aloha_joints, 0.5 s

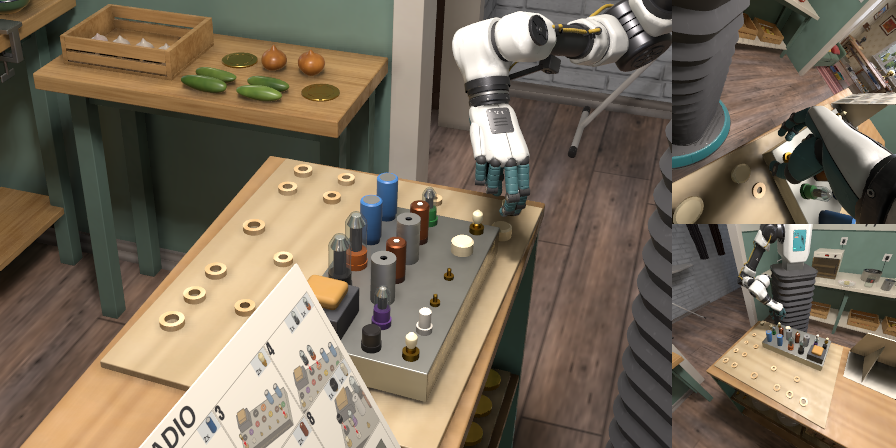R joints -10 36 125 68 -86 -53, 313 -235 110, 1 0 -100, 21 98 0, 41, tips 15 19 124, 23 75 125, 6 75 125, -10 40 66, -21 39 60. Torso joints 458. Base. Camera 1064 848 882, -34 -77 -53, -91 41 0
[-0.169, 0.635, 2.178, 1.188, -1.507, -0.929, 0.43, 0.015, 0.019, 0.124, 0.023, 0.075, 0.125, 0.006, 0.075, 0.125, -0.010, 0.040, 0.066, -0.021, 0.039, 0.060, 0.458, 0.000, 0.000, 0.000]

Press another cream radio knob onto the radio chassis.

[-0.297, 0.752, 2.082, 1.286, -1.351, -1.119, 0.43, 0.015, 0.019, 0.124, 0.023, 0.075, 0.125, 0.006, 0.075, 0.125, -0.010, 0.040, 0.066, -0.021, 0.039, 0.060, 0.458, 0.000, 0.000, 0.000]
